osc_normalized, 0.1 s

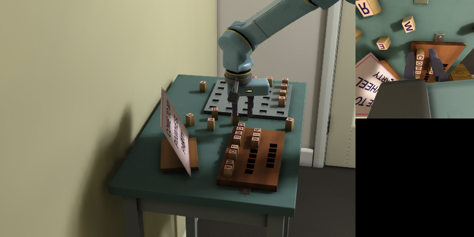R 590 83 883, 1 0 -100, -97 -26 -1, 27. Camera 405 1307 1516, 24 -85 -47, -97 -25 -4

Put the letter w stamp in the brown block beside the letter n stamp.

[0.036, -0.066, -0.007, 0.001, -0.002, 0.055, 0.25]
